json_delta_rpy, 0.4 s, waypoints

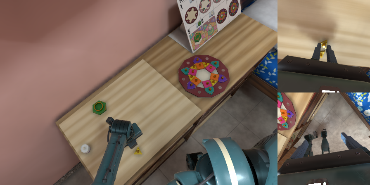R 371 -189 1053, 0 0 -100, 0 -100 0, 110. L 210 470 866, 1 0 -100, 54 -84 1, 20. Base. Camera 45 357 1668, 44 8 -89, -5 -99 -11

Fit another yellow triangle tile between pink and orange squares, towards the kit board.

{"right": {"position": {"x": 0.0, "y": -0.1, "z": 0.0}}, "left": {"position": {"x": 0.1, "y": 0.1, "z": -15.0}}, "base": {"forward": 0.0, "left": -0.2, "turn_left": 0.0}}
